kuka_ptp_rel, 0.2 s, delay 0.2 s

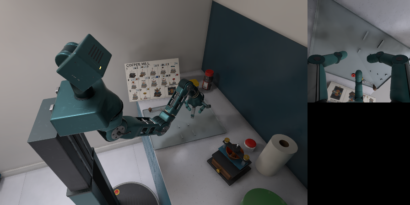R joints -31 43 93 -19 -100 -159, 547 243 143, -1 0 -100, -100 -1 1, 51, tips 0 -41 148, 26 15 137, -26 15 137. Torso joints 701. Base. Camera 181 -501 991, 11 72 -68, 98 -19 -4

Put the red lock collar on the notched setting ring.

PTP_REL {A1 -4.41, A2 -0.06, A3 -4.04, A4 0.27, A5 4.17, A6 1.35}
GRIP(35.6)
SET_thumb({thumb_x 0.0, thumb_y 0.7, thumb_z 2.7})
SET_index({index_x -1.0, index_y -0.8, index_z -0.5})
SET_middle({middle_x 1.3, middle_y -0.9, middle_z 0.0})
